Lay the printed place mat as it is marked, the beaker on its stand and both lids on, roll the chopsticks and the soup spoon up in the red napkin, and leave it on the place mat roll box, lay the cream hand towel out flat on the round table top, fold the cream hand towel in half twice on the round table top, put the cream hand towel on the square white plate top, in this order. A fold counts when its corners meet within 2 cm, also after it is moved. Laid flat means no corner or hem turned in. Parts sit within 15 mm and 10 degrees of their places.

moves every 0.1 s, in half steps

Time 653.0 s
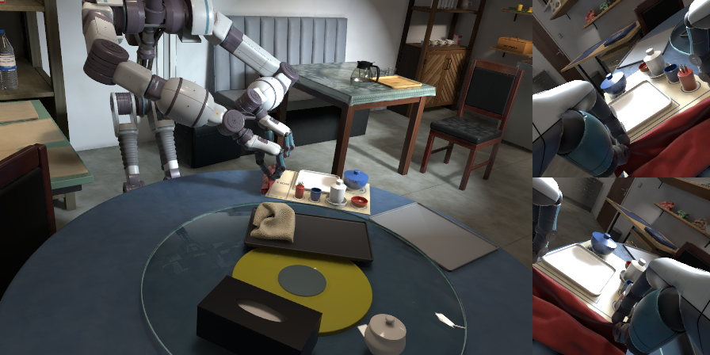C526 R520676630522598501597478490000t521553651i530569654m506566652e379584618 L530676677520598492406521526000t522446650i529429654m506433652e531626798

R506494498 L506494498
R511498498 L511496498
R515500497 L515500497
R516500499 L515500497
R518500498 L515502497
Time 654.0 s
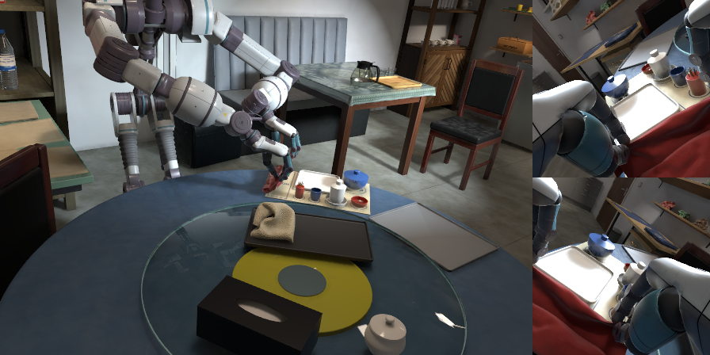C526 R527676629522598502597478490000t521553651i530569654m506566652e387582621 L537677676520598492406522526000t522446650i529429654m506433652e532624799

R519508497 L517508496
R519508497 L517508496
R514506496 L513506498
R509504499 L509504499
R504502499
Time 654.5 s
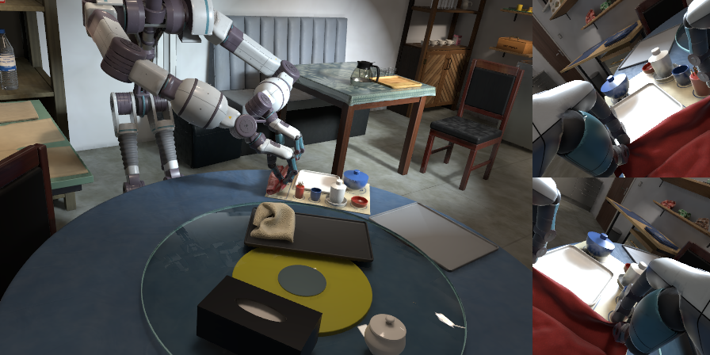C526 R532678628522598502597478490000t521553651i530569654m506566652e391583623 L541679676520598492406522526000t522446650i529429654m506433652e532624799

hold
hold
hold
R500502500499500498500 L500502500499500498500
R502502499498500494500 L503504501499500496500
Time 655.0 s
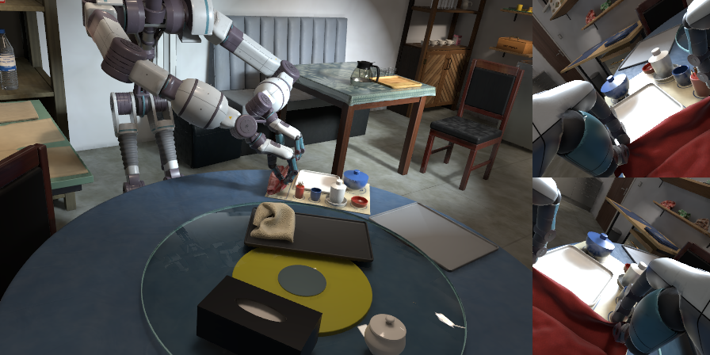C526 R532678628522597501597478490000t521553651i530569654m506566652e391583623 L541679675521597491406522526000t522446650i529429654m506433652e532624799

R504506499499500491500 L504506499497500492500e501500497
R506506498500500488500 L506506498498500489500
R509506499500500488500 L509506499497500488500
R506508498498500487500 L509506499497500488500
R504508499498500489500 L506508498496500491500
